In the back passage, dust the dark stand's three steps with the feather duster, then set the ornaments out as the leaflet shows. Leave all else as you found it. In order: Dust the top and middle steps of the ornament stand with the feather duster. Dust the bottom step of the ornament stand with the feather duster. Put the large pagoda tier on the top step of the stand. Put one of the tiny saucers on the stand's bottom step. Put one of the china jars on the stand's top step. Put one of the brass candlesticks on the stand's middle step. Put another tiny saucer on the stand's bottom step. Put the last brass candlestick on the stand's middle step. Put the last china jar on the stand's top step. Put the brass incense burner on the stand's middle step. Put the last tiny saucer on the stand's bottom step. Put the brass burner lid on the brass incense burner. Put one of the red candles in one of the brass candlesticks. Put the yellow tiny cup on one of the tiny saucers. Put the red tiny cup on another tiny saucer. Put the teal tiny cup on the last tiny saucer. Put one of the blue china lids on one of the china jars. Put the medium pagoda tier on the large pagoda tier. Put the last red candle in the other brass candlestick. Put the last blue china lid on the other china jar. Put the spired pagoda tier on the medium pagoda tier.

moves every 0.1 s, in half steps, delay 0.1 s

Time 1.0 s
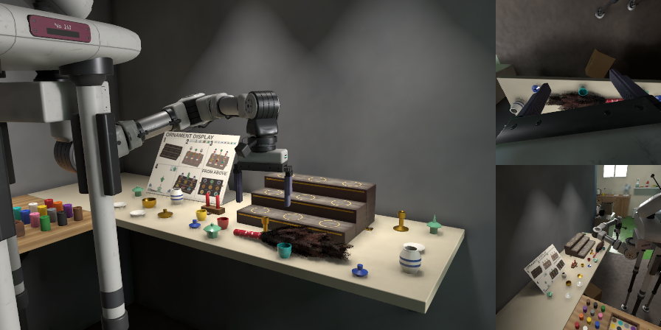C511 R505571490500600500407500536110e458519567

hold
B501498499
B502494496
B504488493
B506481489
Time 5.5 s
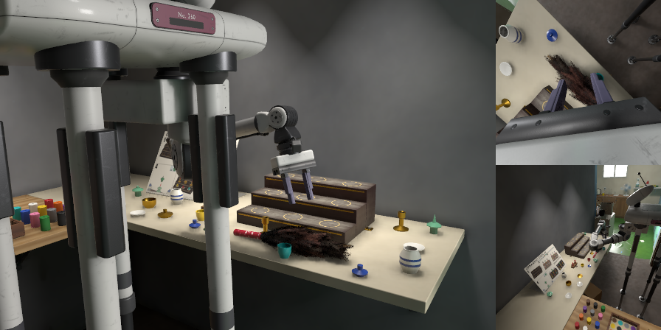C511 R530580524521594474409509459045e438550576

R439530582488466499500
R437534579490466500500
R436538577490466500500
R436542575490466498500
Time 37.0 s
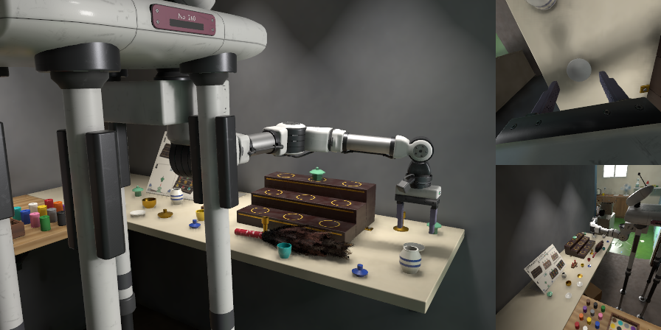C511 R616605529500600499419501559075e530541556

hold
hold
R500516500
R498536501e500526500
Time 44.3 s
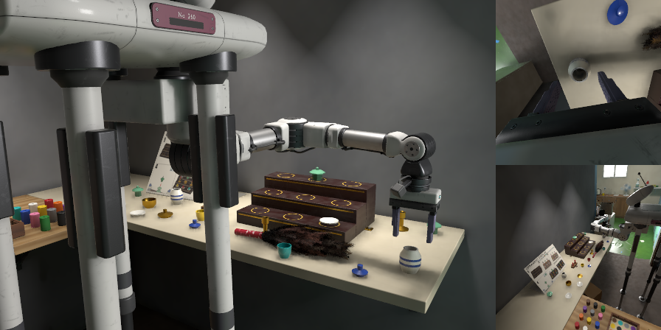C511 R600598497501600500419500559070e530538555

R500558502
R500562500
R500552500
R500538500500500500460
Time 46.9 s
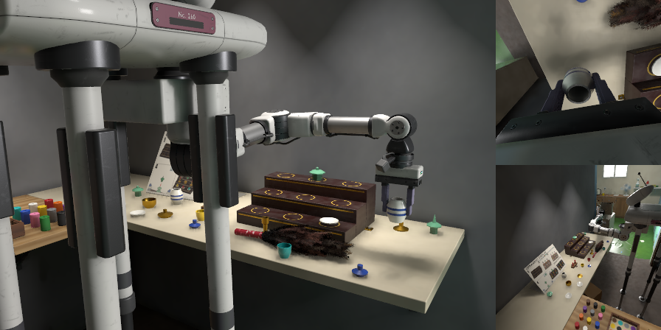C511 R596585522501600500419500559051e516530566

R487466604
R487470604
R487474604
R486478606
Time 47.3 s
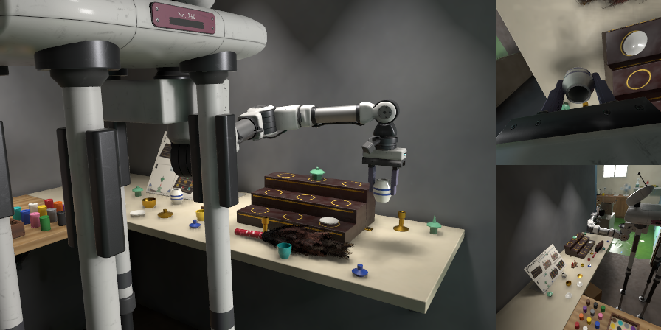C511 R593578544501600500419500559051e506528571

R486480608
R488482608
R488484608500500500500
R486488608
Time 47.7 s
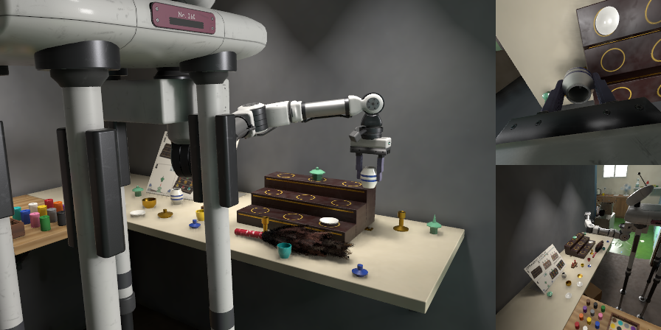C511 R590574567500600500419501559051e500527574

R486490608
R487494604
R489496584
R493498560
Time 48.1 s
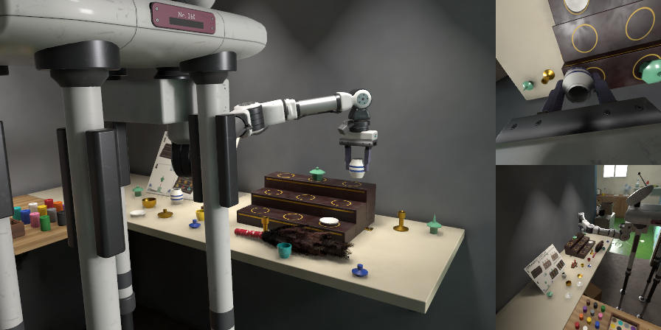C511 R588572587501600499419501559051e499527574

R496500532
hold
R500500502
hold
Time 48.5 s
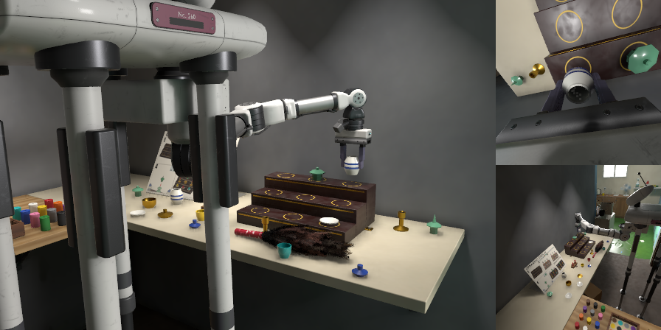C511 R587572595501600500419501559051e499527574

R500502500
R500514498
R500528498
R500534498
R500532500
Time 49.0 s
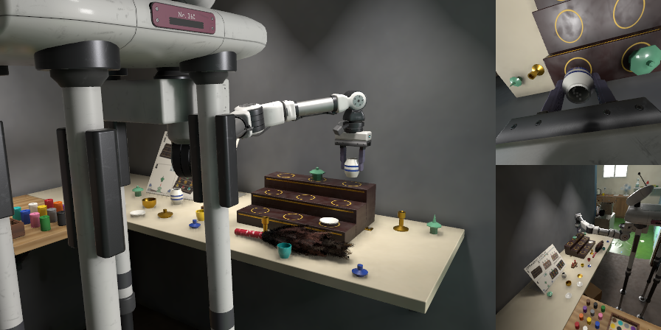C511 R587576595501600500419501559051e499529574

R500524500
R500516500500500500514
R500508500
R500504500
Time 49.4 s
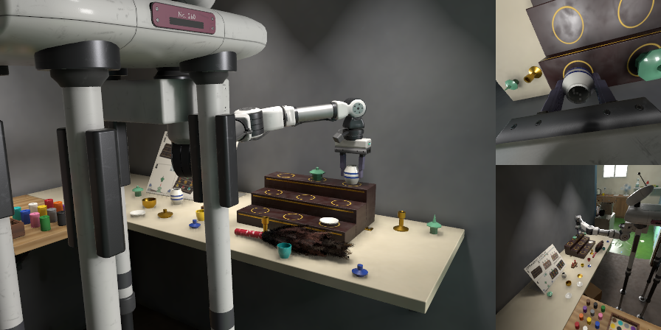C511 R587581595501600500419501559051e499531575

hold
hold
hold
hold
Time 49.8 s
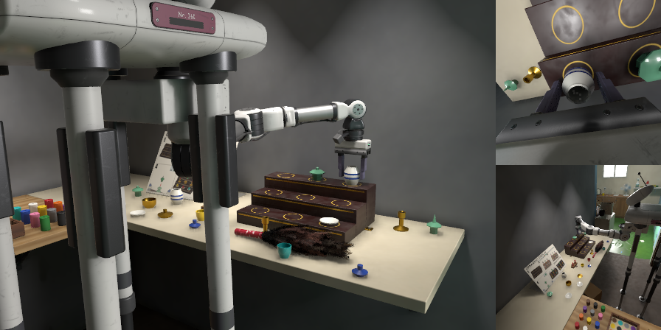C511 R587581595501600500419500559065e499531575

hold
R500478500
R502454499
R505440497
R512444493500500500476
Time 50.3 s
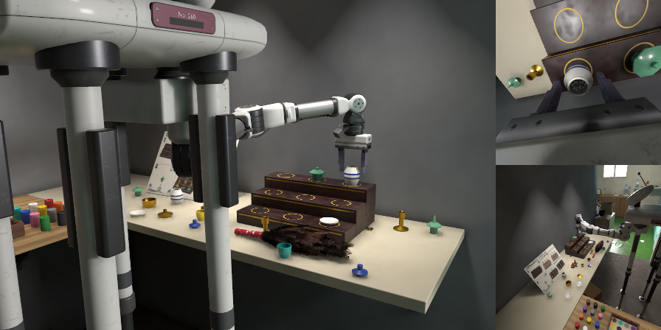C511 R587575595501600500419501559065e499529574

R536456478
R563474462
R580494450
R585514447
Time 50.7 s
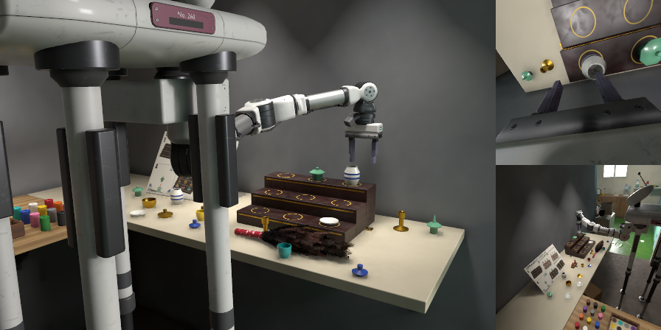C511 R596567589500600500419500559055e507524570

R583532448
R578548453
R567564461
R558578465
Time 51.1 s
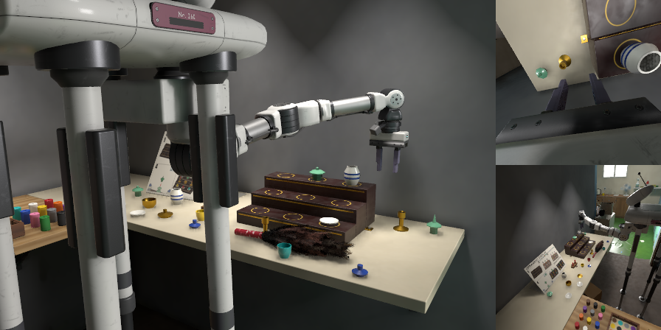C511 R615577578500600500419500559041e528529557

R544588474
R531590481
R519576488
R512556493
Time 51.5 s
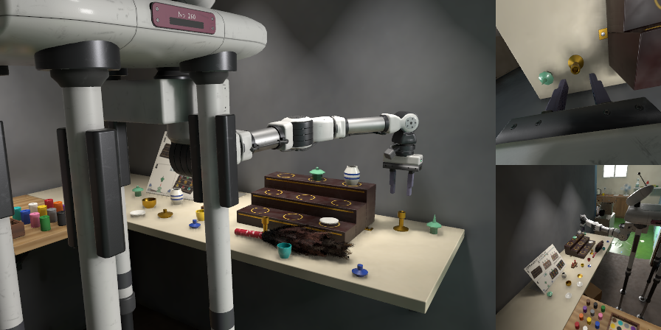C511 R622593574500600500419500559041e534536552

R504530499
hold
hold
hold
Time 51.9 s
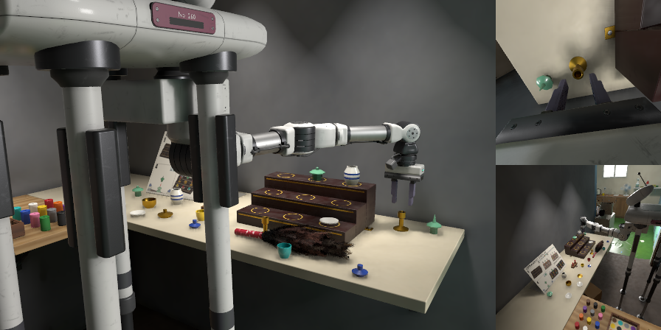C511 R623599573500600500419500559041e535540551

hold
R500500500
R500508500
R500522498
R500538498
R500546498
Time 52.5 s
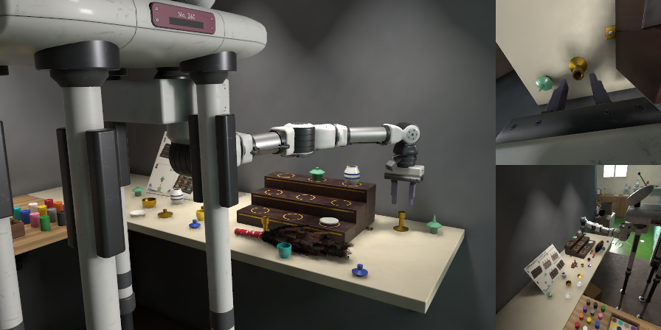C511 R623601573500600500419500559041e535542551

R500544500
R500534500
R500522500500500500460
R500510500
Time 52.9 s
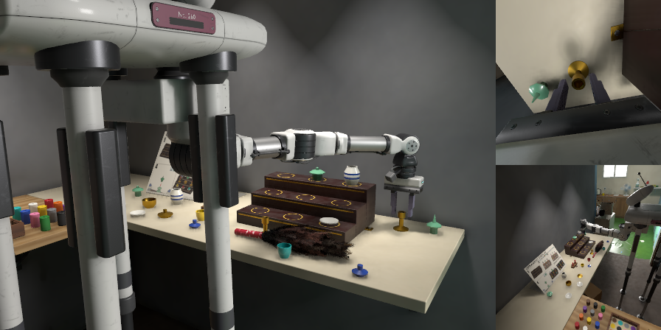C511 R623610573500600500419500559041e535545550

hold
R500500500
hold
hold
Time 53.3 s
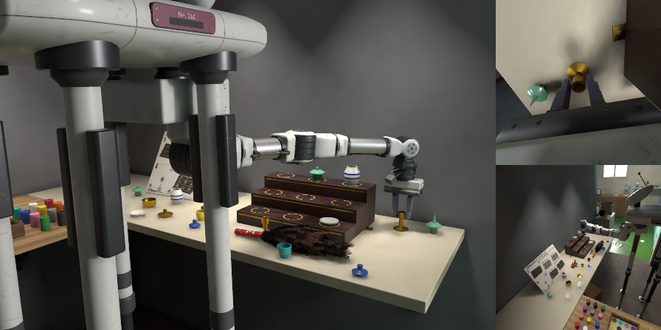C511 R623610573500600500419500559023e535546550

hold
hold
R495480495
R490458489
R476432480
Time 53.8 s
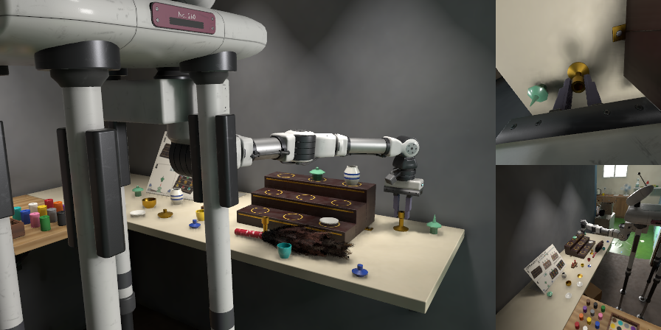C511 R622608572500600500419500559023e533543552

R460418470
R442412467
R429418470
R415430479e418470556
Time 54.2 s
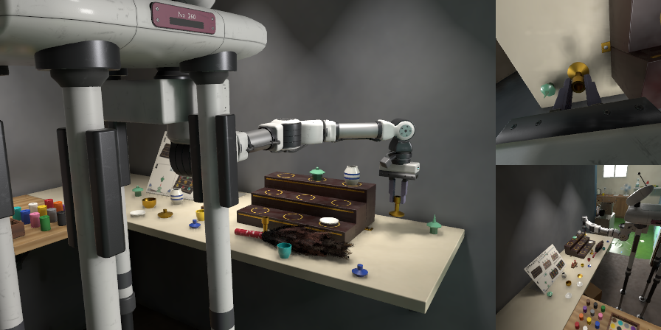C511 R613591566501600500419500559023e520534564

R404442487
R397456501
R391472514
R395486534
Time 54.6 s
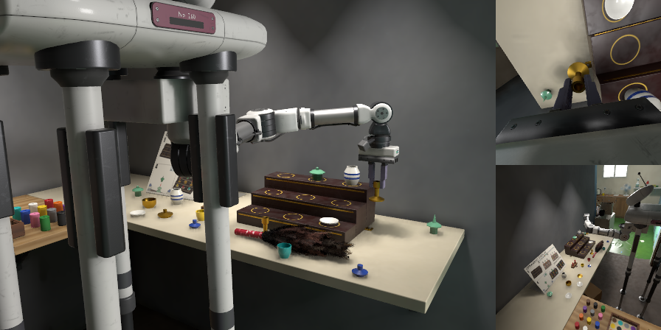C511 R596581564501600501419500559023e505531572

R404494548
R429500554
R457502549
R480500530
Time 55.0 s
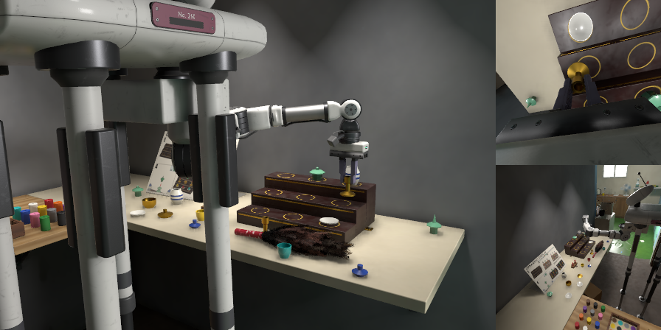C511 R575579574501600500419501559023e484530579

hold
hold
hold
R500520500
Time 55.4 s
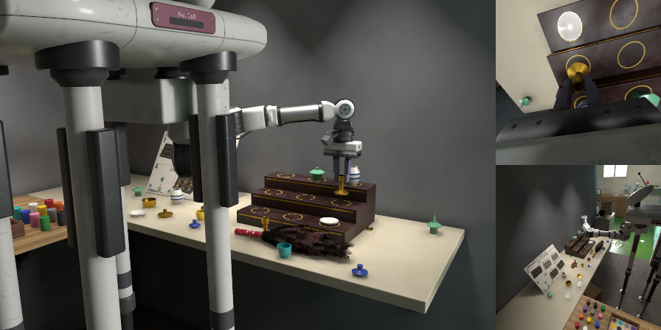C511 R574579577500600500419500559023e483530579

R500540500
R500542500
R500530500500500500514
R500516500
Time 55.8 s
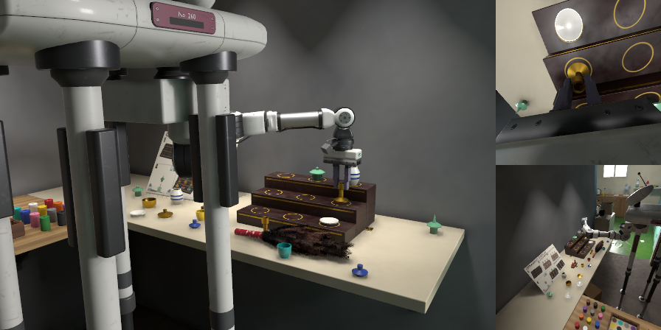C511 R574587577500600500419500559023e483534579

hold
R500502500
hold
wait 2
R500480500
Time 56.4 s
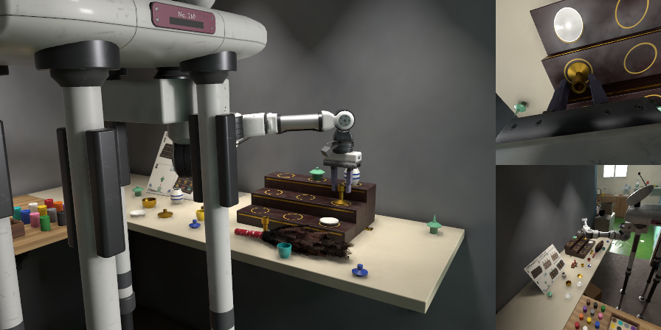C511 R574588577500600500419500559037e483534579

R499458498
R489448485
R477454468
R462472447
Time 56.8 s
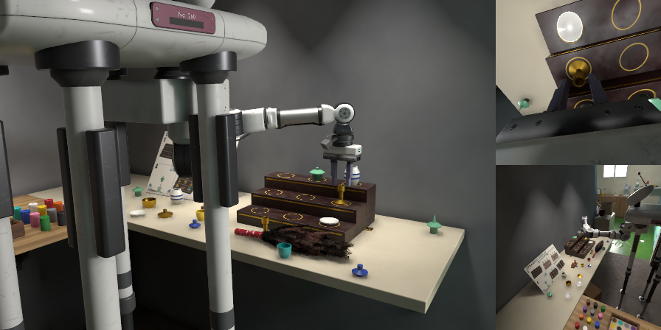C511 R573581575500600500419500559037e483531579

R452490435
R455500439
R466502454e474508504
R483502475
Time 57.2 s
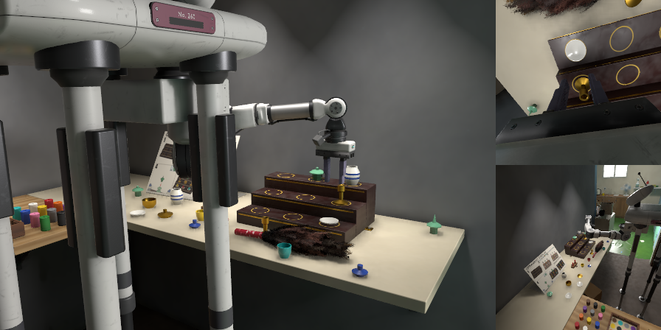C511 R563577562500600501419500559037e474529580

R496502493
hold
hold
B500502502
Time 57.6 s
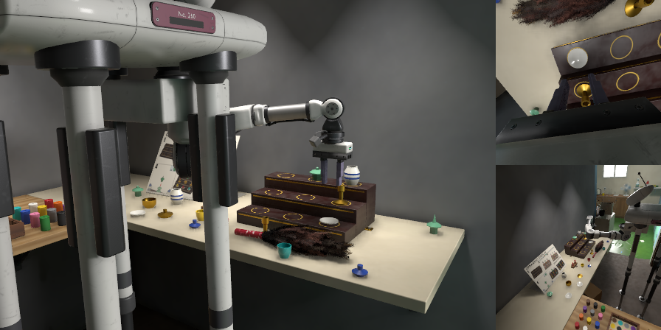C511 R562578560500600500419500559037e474529580

B502505508
B505511517
B508516526
B511522535
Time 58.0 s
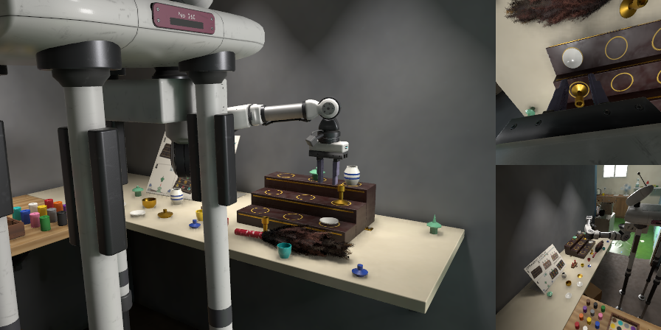C511 R556578567500600500417500556037e466529585

B513527542
B515532549
B516536555
B517539561
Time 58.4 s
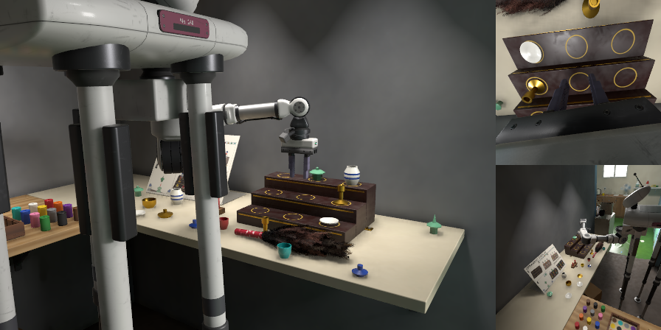C511 R532578594500600500411500545037e438529601

R498500500 B518541565
B518543568
B519544569
B519545570
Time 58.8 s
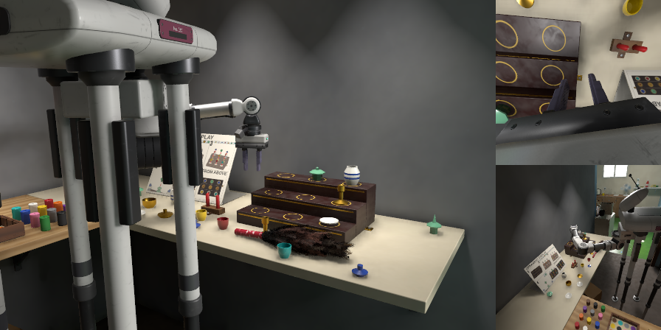C511 R490578626500600500404500527037e395530615

B519544569
B518543567
B518540563
B517538559
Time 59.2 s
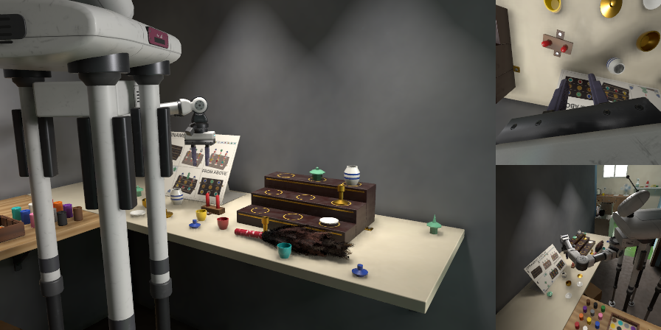C511 R440578650500600500400500507037e351530620

B515534554
B514530548
B512525541
B510521532
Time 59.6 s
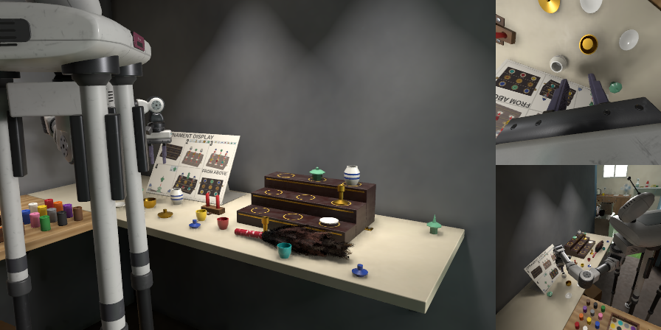C511 R400578662500600500400500491037e318530619

B507515524
B504509515
B502504506
hold
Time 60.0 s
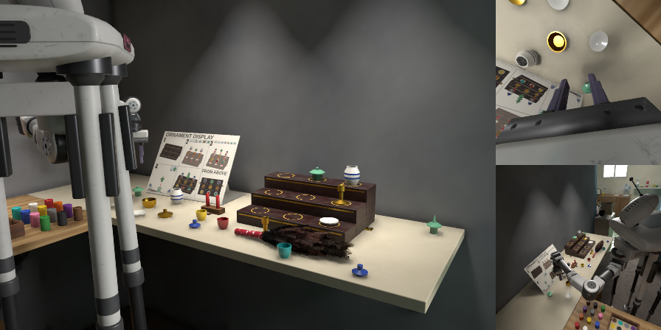C511 R383578665500600500401500485037e307530617

hold
hold
hold
R493512494500508500538
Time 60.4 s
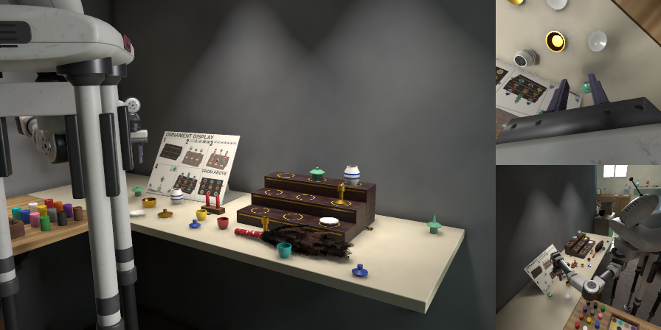C511 R383578665500600500401500485037e307529618

R486524490500516500500
R477536484500524500500
R474540481500532500500
R472542481500536500500
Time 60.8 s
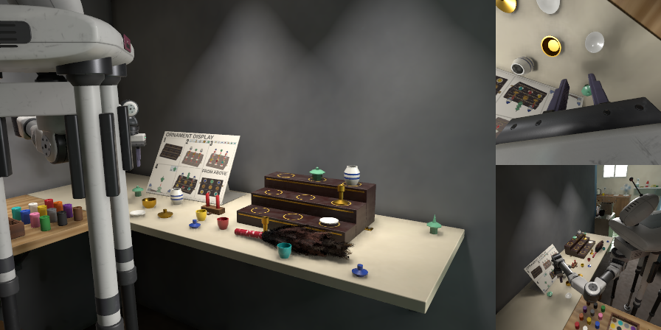C511 R380583663500600500400500499039e303534614

R474540481500534500500
R474538481498534500500
R474538481498536500500
R475540484500536500500
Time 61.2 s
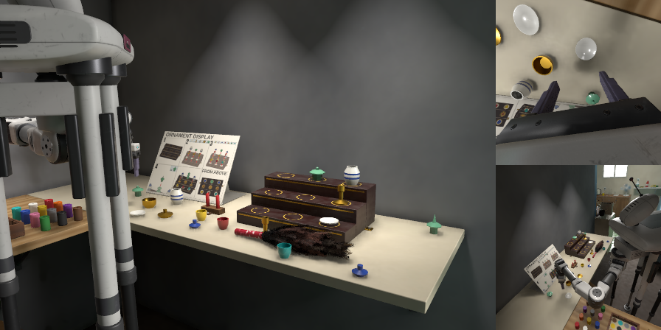C511 R374592659500600500403500525075e297539609

R475542484500534500500
R475544484500534500500
R477544484500532500500
R484540488500528500500
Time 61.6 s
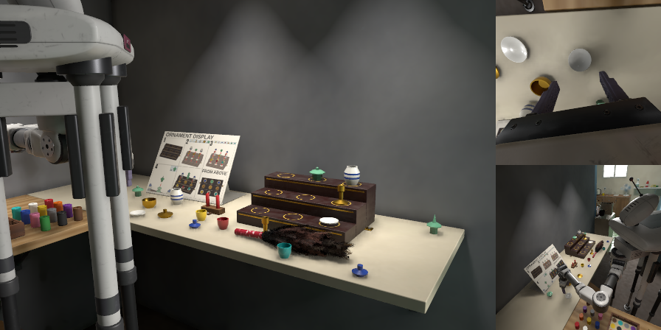C511 R369601655501600500413500549075e293543604

R488532491500520500500
R495518497500510500500
R498506500
hold
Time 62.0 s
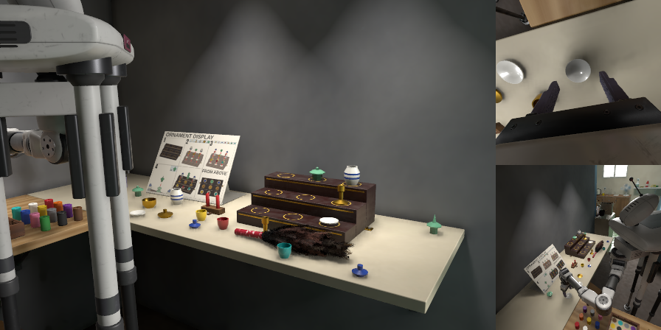C511 R367606654501600500419501559075e292545602

hold
R500516500
R500534500
R500548500e500528498
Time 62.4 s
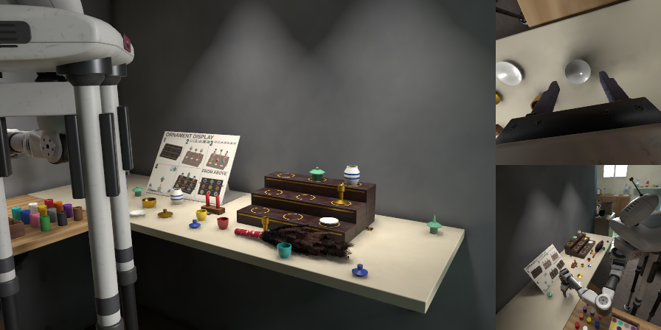C511 R367610654501600500419500559075e292547602

R500552500e502532499
R500544498e502526499
R500530498500500500460
R500516500500500500460
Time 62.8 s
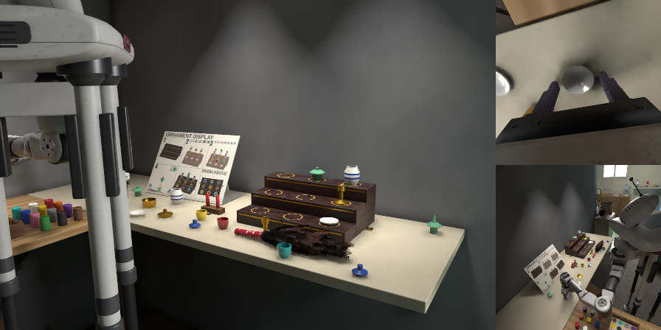C511 R367619653500600500419501559075e293552602

R500506500500500500460
R500500500500500500460
R500500500500500500460
R500500500500500500490
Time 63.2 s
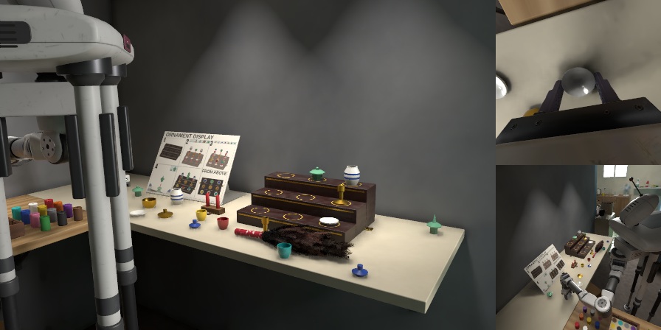C511 R367620654501600500419501559057e293552602

R500500500500500500490
R500500500500500500490
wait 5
R500476500
R502450500
R504424501
R508408500
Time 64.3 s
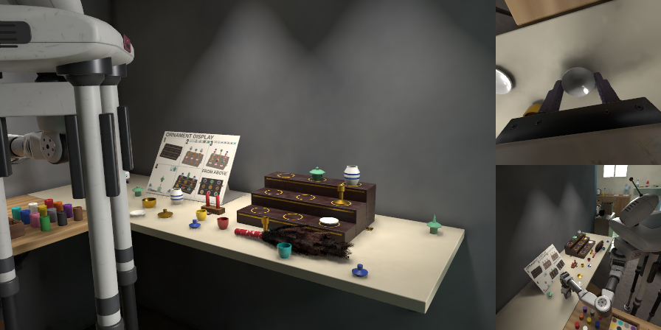C511 R367613653501600500419501559057e292547603

R515398499e507456512
R521402497
R525424498
R525450498
